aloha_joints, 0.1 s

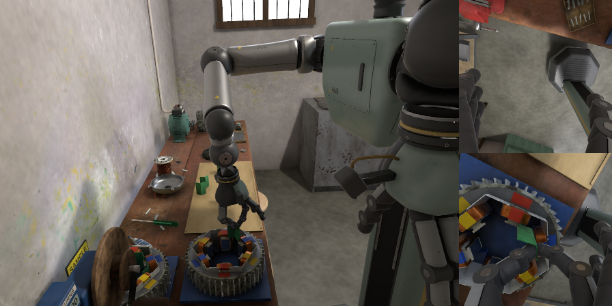R joints 90 12 -115 101 -69 2 -22, 414 -40 127, -11 -6 -99, -93 -35 13, 0, tips 0 -6 143, 23 78 145, 0 6 146, -23 78 145. L joints 18 137 -21 135 -57 32 -141, 303 451 400, 0 0 -100, 0 -100 0, 126, tips 0 76 145, 23 -74 147, 0 -74 147, -23 -74 147. Torso joints 813. Base. Camera 529 684 649, -13 -92 -38, -99 16 -4
[0.310, 2.391, -0.365, 2.362, -1.001, 0.556, -2.469, 1.00, 0.000, 0.076, 0.145, 0.023, -0.074, 0.147, 0.000, -0.074, 0.147, -0.023, -0.074, 0.147, 1.569, 0.203, -2.004, 1.764, -1.206, 0.028, -0.386, 0.00, 0.000, -0.006, 0.143, 0.023, 0.078, 0.145, 0.000, 0.006, 0.146, -0.023, 0.078, 0.145, 0.813, 0.000, 0.000, 0.000]

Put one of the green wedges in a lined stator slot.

[0.308, 2.391, -0.363, 2.361, -1.001, 0.556, -2.468, 1.00, 0.000, 0.076, 0.145, 0.023, -0.074, 0.147, 0.000, -0.074, 0.147, -0.023, -0.074, 0.147, 1.560, 0.202, -2.009, 1.759, -1.201, 0.021, -0.389, 0.00, 0.000, 0.022, 0.124, 0.023, 0.078, 0.145, 0.000, -0.038, 0.109, -0.023, 0.077, 0.146, 0.813, 0.000, 0.000, 0.000]
